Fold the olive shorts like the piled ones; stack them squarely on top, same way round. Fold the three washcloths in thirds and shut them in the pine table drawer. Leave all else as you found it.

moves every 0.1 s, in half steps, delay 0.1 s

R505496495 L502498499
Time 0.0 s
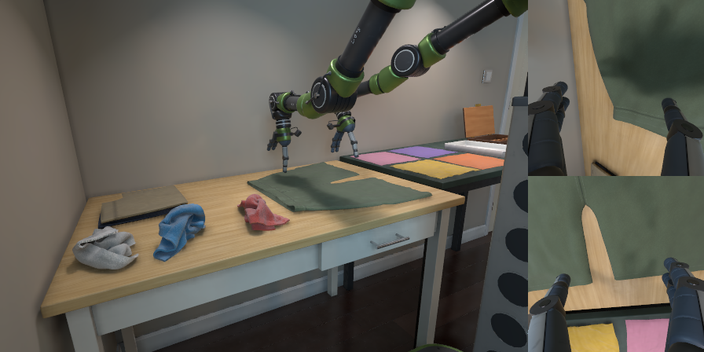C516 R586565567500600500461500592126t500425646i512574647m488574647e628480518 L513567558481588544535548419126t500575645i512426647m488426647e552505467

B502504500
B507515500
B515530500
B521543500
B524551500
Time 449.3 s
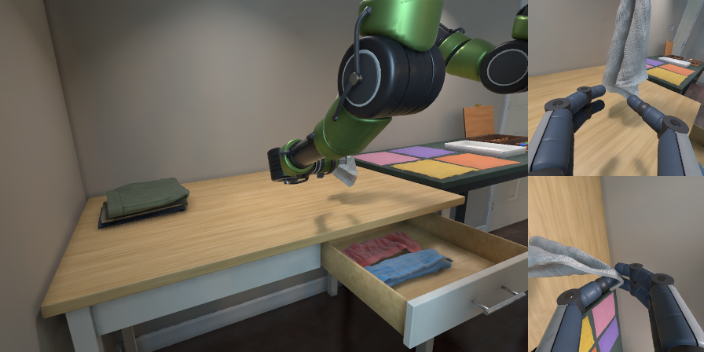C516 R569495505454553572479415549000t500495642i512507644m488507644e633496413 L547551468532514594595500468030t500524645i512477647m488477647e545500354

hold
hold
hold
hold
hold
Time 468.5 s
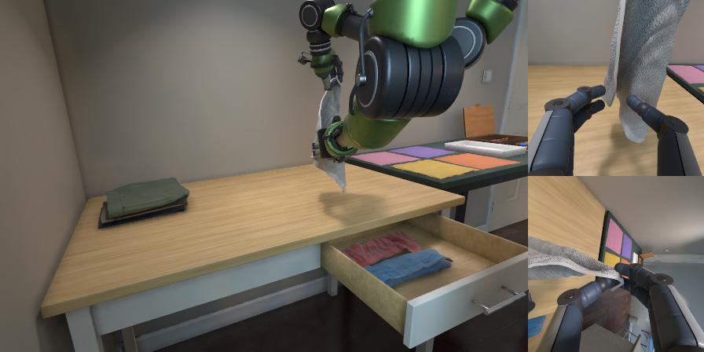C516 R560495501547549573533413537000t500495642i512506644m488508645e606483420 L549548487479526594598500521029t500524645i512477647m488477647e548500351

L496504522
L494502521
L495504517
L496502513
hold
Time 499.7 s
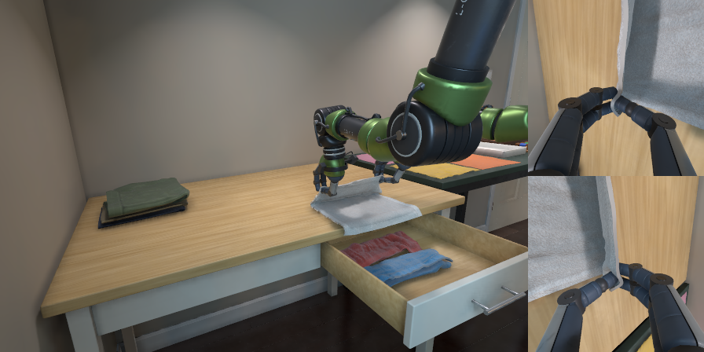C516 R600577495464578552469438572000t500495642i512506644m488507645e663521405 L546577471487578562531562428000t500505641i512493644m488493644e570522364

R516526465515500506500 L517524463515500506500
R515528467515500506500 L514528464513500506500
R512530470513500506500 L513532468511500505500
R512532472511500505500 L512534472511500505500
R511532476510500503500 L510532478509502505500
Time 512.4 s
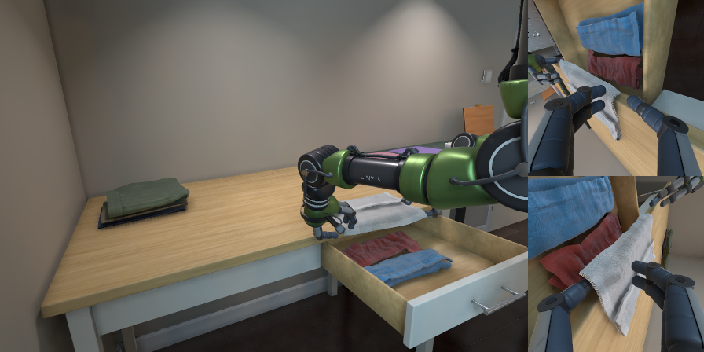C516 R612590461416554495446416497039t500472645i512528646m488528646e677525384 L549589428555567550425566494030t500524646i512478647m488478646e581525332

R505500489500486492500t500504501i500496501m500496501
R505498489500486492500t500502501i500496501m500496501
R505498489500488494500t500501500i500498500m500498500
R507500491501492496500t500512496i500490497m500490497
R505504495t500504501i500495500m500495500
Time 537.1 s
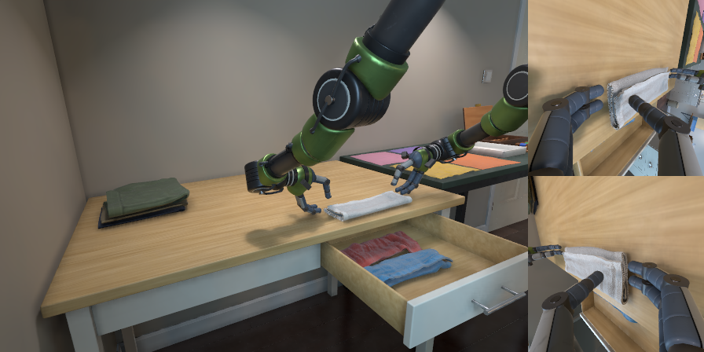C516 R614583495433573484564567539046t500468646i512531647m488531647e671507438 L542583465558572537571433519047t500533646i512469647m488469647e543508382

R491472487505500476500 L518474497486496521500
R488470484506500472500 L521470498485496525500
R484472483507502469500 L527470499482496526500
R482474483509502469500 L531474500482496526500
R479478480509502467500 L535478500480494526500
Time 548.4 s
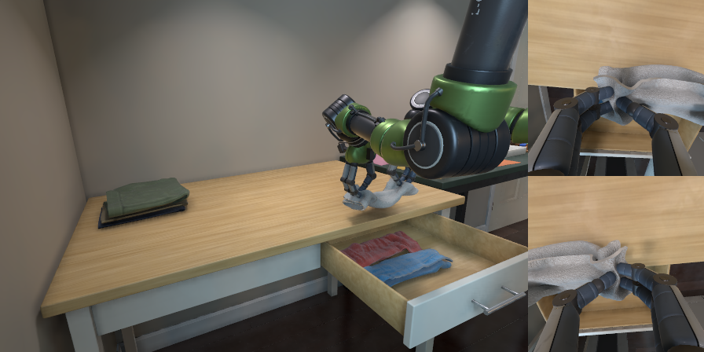C516 R606572467500600506591498541001t500492641i512509644m488511645e668523398 L568572449500600506591497542002t500508642i512488645m488491645e572524355

R525500432503500503500 L523500434
R525502432 L525502434504502499500
R525504432504500501500 L525504434505502497500
R525508432 L525506434
R525510434501502502500 L525510434
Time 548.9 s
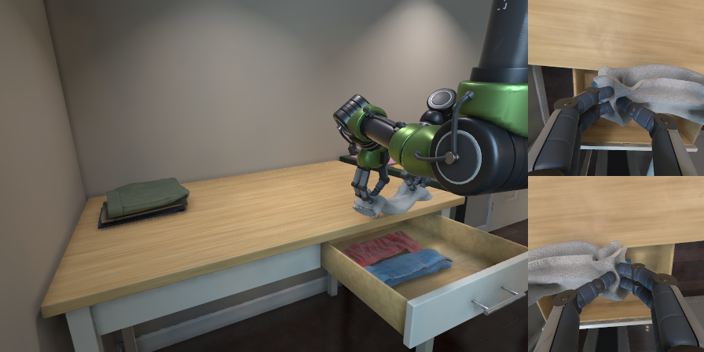C516 R610573454498600508591498541001t500492641i512509644m488511645e676525386 L573573437501600510591495540002t500508642i512489645m488491645e576525341

R525512434501502502500 L523512434502500499500t500482490
R525512434 L525514434502500499500
R525514434 L524516436503502497500
R527518435 L524518436503502497500
R526522437501500502500 L524522438503502497500
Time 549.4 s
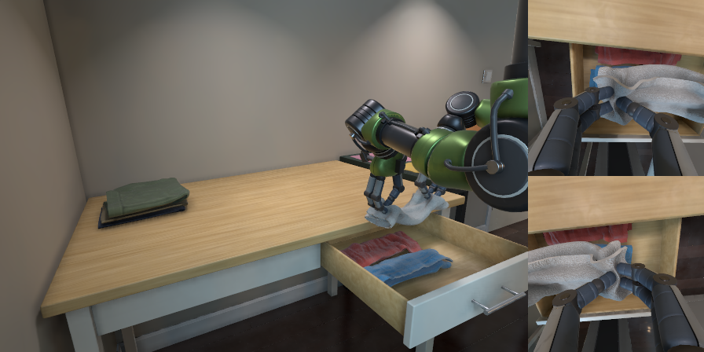C516 R615575443497600509592499540001t500492641i512509644m488511645e684524374 L577575426502599511591494540002t500508642i512489645m488491645e579524327

R524526438 L523524440
R523530440 L522528442503502497500
R522532442499502502500 L522532442
R522536444 L519538445503502497500
R521540448 L519542447
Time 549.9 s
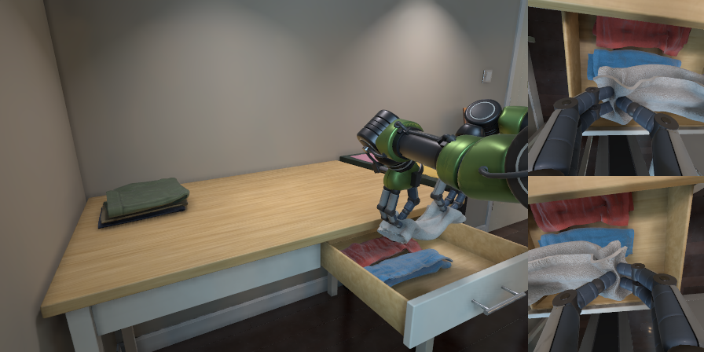C516 R619580432496600509592500540001t500492641i512509644m488511645e692522365 L581580415504599513592491539002t500508642i512489645m488491645e581522315

R520546452 L518546451
R518550457502500501500 L517552455
R517556461 L517554463502500499500
R515560467 L515558467
R512562470 L512562472
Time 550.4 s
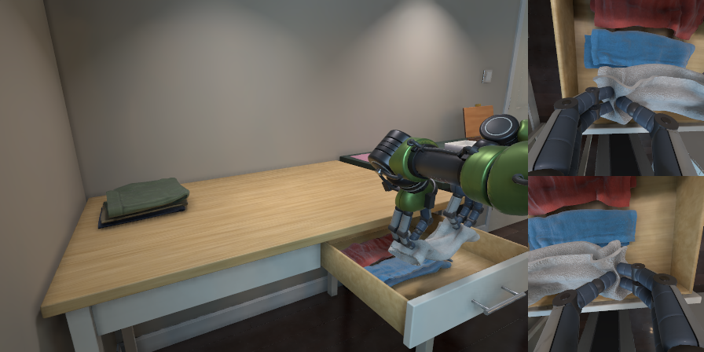C516 R623590423496599510592500539001t500492641i512509644m488511645e697520360 L585590406505599514592490538002t500508642i512489645m488491645e582520308

R511564476 L509564476
R510566480 L507566481
R509568484 L506566485498500499500
R506568487498500499500 L506568487
R503566490 L505568491
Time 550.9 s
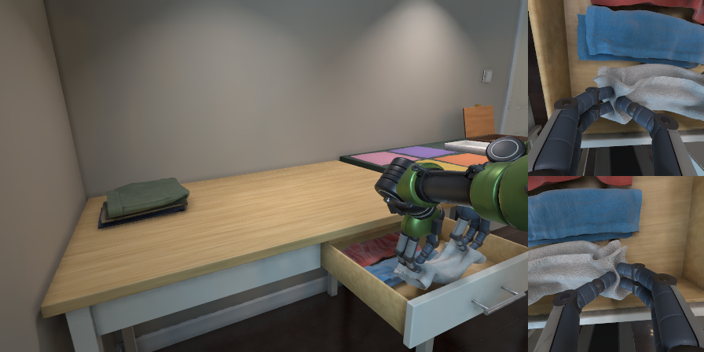C516 R624603419496599510592500539001t500492641i512509644m488511645e698520361 L586603402506599514592489538002t500508642i512489645m488491645e582520308

R502562494496500499500 L504564493496500499500
R501556496496500499500 L501558496
R501548498 L501548498
R502542499496500499500 L501540498496500499500
R500532500 L501530498
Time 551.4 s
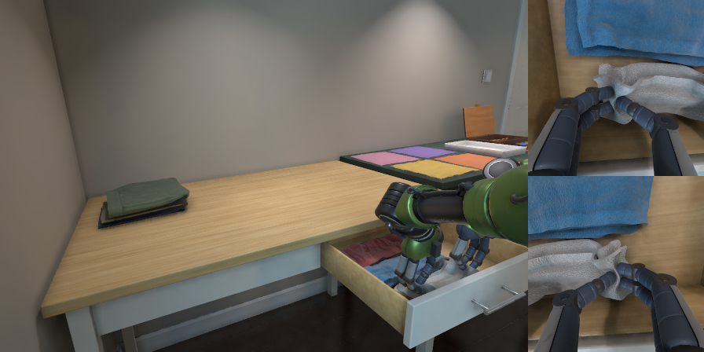C516 R625614418497600507592500540001t500492641i512509644m488511645e695521364 L587614401506599512592490539002t500508642i512489645m488491645e581521313

R500524500 L500524500
hold
hold
hold
hold
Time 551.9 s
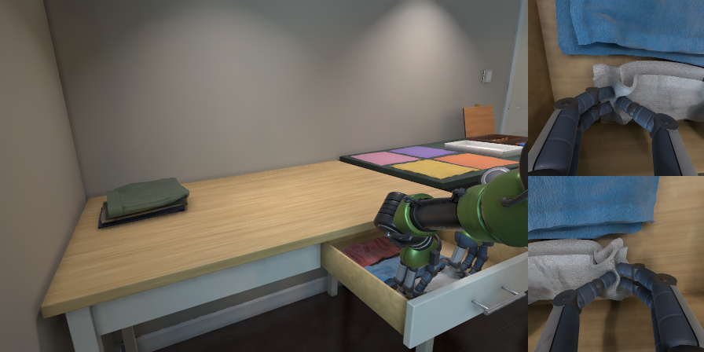C516 R625618418497600506592500539001t500492641i512509644m488511645e694522365 L587618401506599511592490539002t500508642i512489645m488491645e580522315

hold
R499502498t500517492m500484493 L504500499500498500500
R497504497499498502500t500510495i500491496m500489495 L506500500500496500500t500488494i500512495m500510495
R495502495498498506500t500497502i500503501m500501500 L508500500501496498500t500503501i500500499m500498500
R497502497495498509500t500489504i500509502m500507501 L508500502501498496500t500510503i500494501m500492501
R497500497495498511500t500483504i500515502m500514501 L508500500t500517504i500487502m500485502
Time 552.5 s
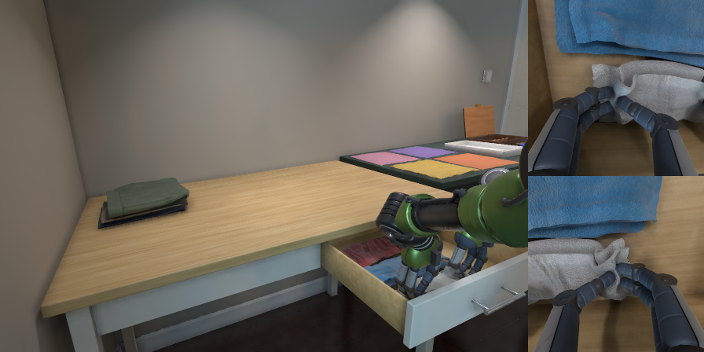C516 R624618417495600506591502540007t500488643i512512645m488513645e694522365 L588618401507599511591489540008t500512643i512487645m488488645e580522314

R499500498495500511500t500487503i500511502m500510501 L506500500502500494500t500513503i500491502m500489502
R499500498494500513500t500483501i500514501m500516501 L506500500t500513501i500485501m500483501
R501500498494500513500t500489501i500509501m500511501 L506502500t500504500i500490500m500489501
R503500497494500513500t500486500i500513500m500514500 L504502499504500495500t500506500i500486500m500485500
R505500497495500511500t500490500i500511500m500512500 L502502499504500493500t500505500i500489500m500488500
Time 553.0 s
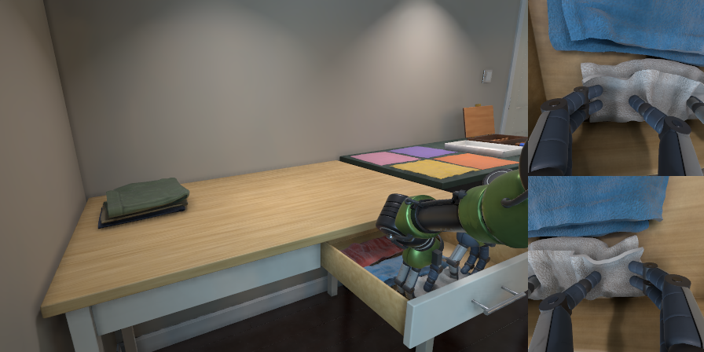C516 R624618417487599502591511540043t500468646i512527646m488528646e692522363 L589618401510599512591486540038t500527645i512471646m488472646e580522314

R510502501495500509500i500510500 L499502498504500493500t500507500i500490500m500488500
R516502502495500509500t500497499i500503500m500505500 L495502496
R521502506496500507500t500511498i500492499m500493500 L491504495501500496500t500500499i500496500m500494501
R523502506t500522495i500483497m500484498 L490502493501500496500t500493499i500504500m500503501
R525502507t500530491i500477495m500478495 L488502492t500485497i500511499m500510499
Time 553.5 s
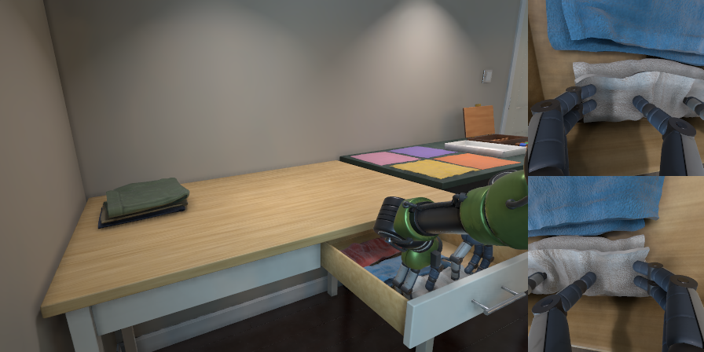C516 R626618418481598499590517540039t500471644i512526645m488528645e690522361 L588618401513598513590483540047t500531645i512466646m488467646e582522314

R523502506t500522493m500483496 L486502492t500480495i500516498m500515498
R523500508t500488504i500512503m500511503 L486502492500500500500t500505501i500502501m500501501
R521500508i500517505 L485502494i500497502m500496502
R519500507i500517504m500516504 L487500494i500492502m500492502
R517500507i500509502m500510502 L489502495i500493501m500492502
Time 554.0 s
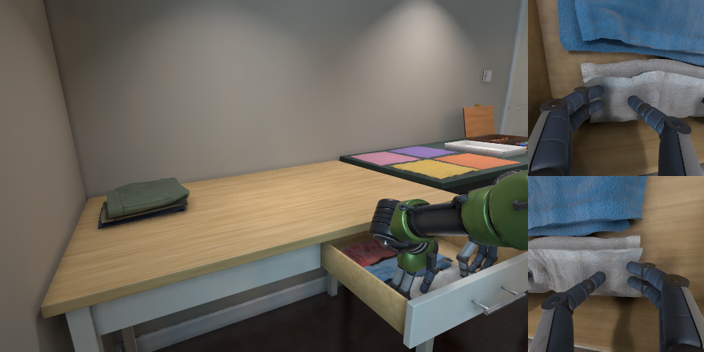C516 R630618419481598499590518540037t500472645i512526646m488526646e688522360 L586618400513598514590482540038t500529645i512473646m488474646e583521314

Ri500506501m500508502 L493502496i500494501m500492502
Ri500506500m500507501 Li500494501
Ri500506500m500507501 Lm500493501
Lm500493501
hold
Ri500504501 Lm500493501
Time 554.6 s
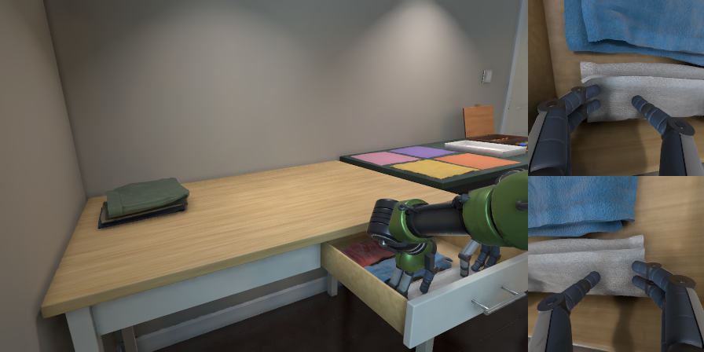C516 R632618420481598499590518540044t500469645i512530646m488530646e687522360 L585618399513598513590482540043t500531645i512471647m488470646e584521314

L500502500
R501496498 L500494500
R501490498 L500486500i500495500
R501478498 L501472502
R501468498i500503501 L503458505i500496500
R499454498i500501501 L504442507502500501500i500499500
R497446495502500501500t500504500i500496500m500497500 L506430510504500501500i500503500m500503500
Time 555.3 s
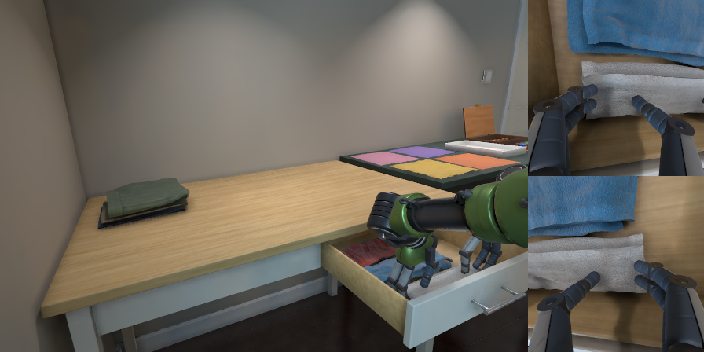C516 R632613419481598499590518540048t500469645i512534647m488535647e688521357 L585612400513598514590482540049t500531645i512466647m488465647e584521312

R498442493504500501500t500512500i500487499m500488499 L505428512511500505500i500504500m500505499
R498444491506500500500i500486499m500487499 L503432513520500510500
R496448491506500500500t500512500i500487499m500487499 L501438513525500513500
R497452489507500498500t500505500i500493500m500488500 L498442514529500514500
R497454489509500498500t500504500i500495500m500495500 L498444516531500515500m500501500
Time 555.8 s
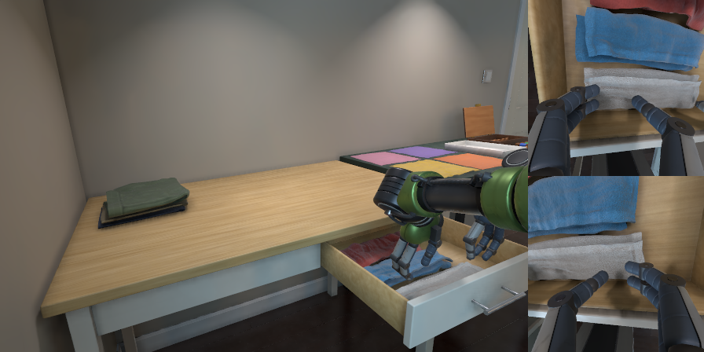C516 R631603418481598502590516540019t500483645i512518646m488520646e692519352 L585599403507597525591483538044t500531645i512470647m488469647e585518304

R499456487509502498500i500496500m500495500 L495448519531500515500
R500458485508502500500t500503499i500498499m500499499 L494450523531500515500
R499460483508502500500t500507497i500495498m500495498 L491454524531500515500
R499462481508500500500t500501500i500499500m500499500 L491456526531500515500
R500464479509500498500t500504499i500497499m500497499 L489460526531500515500
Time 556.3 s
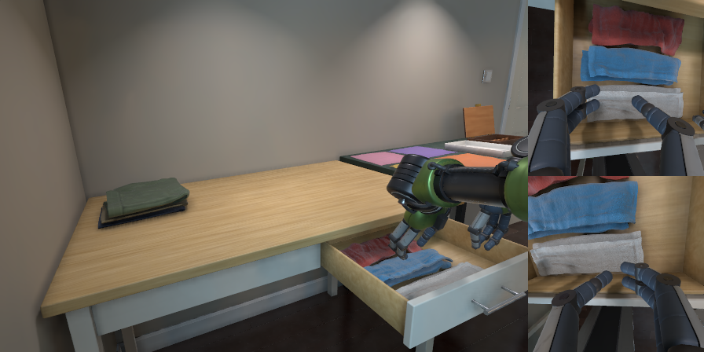C516 R631595415482598508591513540008t500488644i512513645m488514645e698516347 L584590407498590544593485535044t500531645i512470647m488470647e584515297

R500468477509500498500t500506498i500495499m500495499 L488460530531502515500
R501472475509500498500t500497501i500500501m500500501 L485464531531502515500
R501474473509500498500 L485468533531500515500
R502478471509500498500 L482472536531500515500
R504480470508502500500 L481474538531500515500
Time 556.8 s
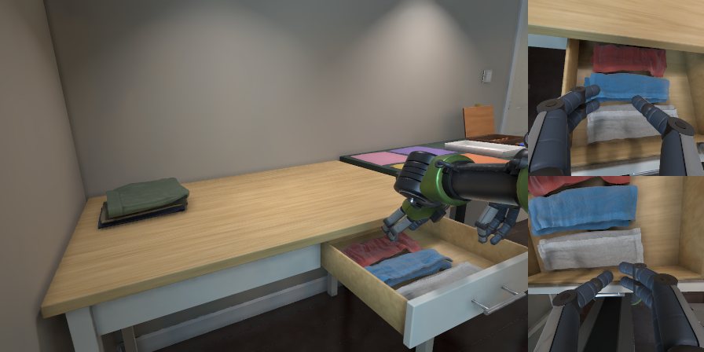C516 R631589411484598514591509541010t500486645i512513646m488514646e707512345 L581583414490578562594487531044t500531645i512470647m488470647e584513294

R505484468508502500500i500501500 L480478540531500517500
R505488468 L481482538529500514500
R504492470506500500500 L483486533525500513500
R505494476504500499500 L486490527520500510500
R503496482504500499500 L488492520514500508500
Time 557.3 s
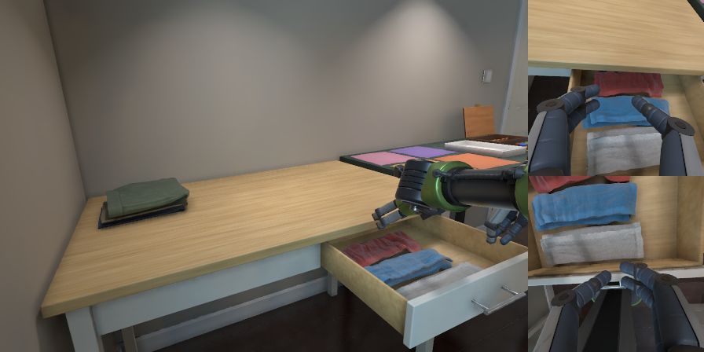C516 R632587405484597518591507541012t500485645i512514647m488514647e717508346 L577579421484564575595491529044t500531645i512470647m488470647e584514295

L492496512
hold
hold
R501500498
hold
hold
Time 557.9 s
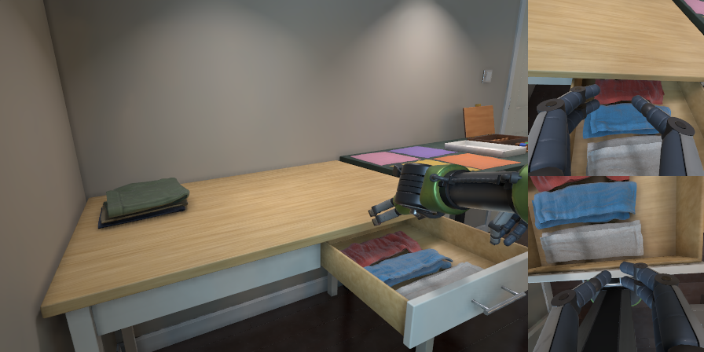C516 R632586404484597519591507541012t500485645i512514647m488514647e720507347 L576578423482561577595492529044t500531645i512470647m488470647e584514296

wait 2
R498502501 L499500502
hold
L499502502
R499500502
hold
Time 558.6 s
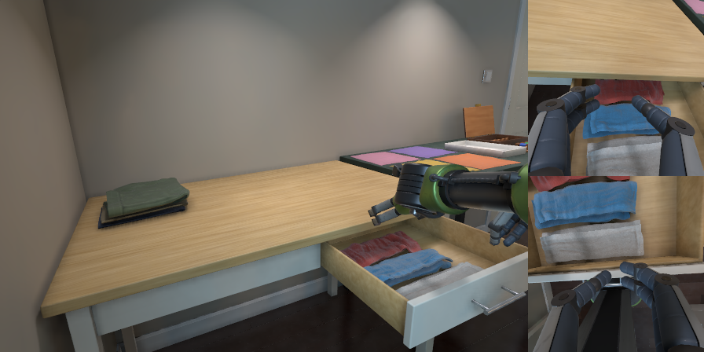C516 R632587404484597519591507541012t500485645i512514647m488514647e720507348 L576578423482561577595492529044t500531645i512470647m488470647e584514296

hold
R500500500
hold
R499500502500498500500t500491500i500509500m500509500 Lt500495500i500505500m500505500
R496500505502494499500t500489500i500511500m500511500 L498502501499504504500
R495498511507488498500 L498504501498508508500t500499500i500501500m500501500
R491498518510482494500 L498508501496514513500t500494499i500505499m500505499
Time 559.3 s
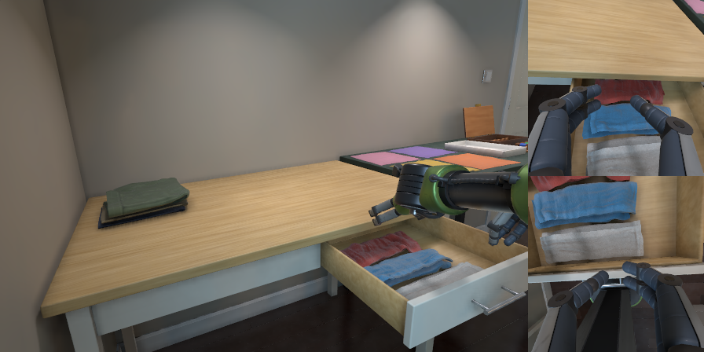C516 R632587404484597520590506542027t500477645i512521647m488521647e719508347 L576578423482561577596492528037t500527645i512473647m488474646e584514296

R487496523512476493500 L498510501493520519500t500499500i500501500m500501500
R483496531517468490500 L495514503492524523500t500495499i500505499m500504499
R482496536519464491500 L495516503491528526500t500501500i500500501m500500501
R481498538520462489500 L493518502490528528500i500499500
R479500540520460489500 L495518503490530528500t500502501
